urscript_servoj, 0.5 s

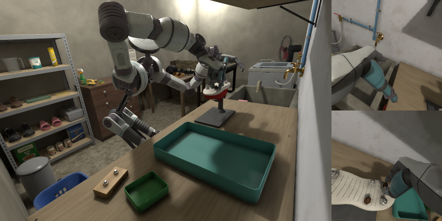R joints 13 133 34 124 85 -75 100, 662 -298 225, 3 -1 -100, 79 -62 3, 7, tips 21 39 153, 24 78 154, 9 54 86. L joints 81 33 -7 113 55 -88 61, 796 208 222, 19 -71 -68, -97 -23 -3, 119, tips 21 13 152, 30 -130 154, 6 -130 154. Torso joints 289. Camera 648 -1241 467, -27 89 -37, 96 25 -8
servoj([0.2279, 2.3176, 0.5968, 2.1723, 1.4879, -1.3038, 1.7459]) # right
rq_move(241) # right
set_thumb([0.021, 0.039, 0.153]) # right
set_index([0.024, 0.078, 0.154]) # right
set_middle([0.009, 0.054, 0.086]) # right
servoj([1.4051, 0.5757, -0.1138, 1.9745, 0.9590, -1.5443, 1.0702]) # left
rq_move(0) # left
set_thumb([0.021, 0.013, 0.152]) # left
set_index([0.030, -0.130, 0.154]) # left
set_middle([0.006, -0.130, 0.154]) # left
set_torso([0.289])

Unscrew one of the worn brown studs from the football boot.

servoj([0.1126, 2.3791, 0.7111, 2.1270, 1.5355, -1.5550, 2.0668]) # right
rq_move(245) # right
set_thumb([0.021, 0.041, 0.153]) # right
set_index([0.024, 0.076, 0.155]) # right
set_middle([0.009, 0.054, 0.093]) # right
servoj([1.4059, 0.5759, -0.1130, 1.9746, 0.9601, -1.5447, 1.0703]) # left
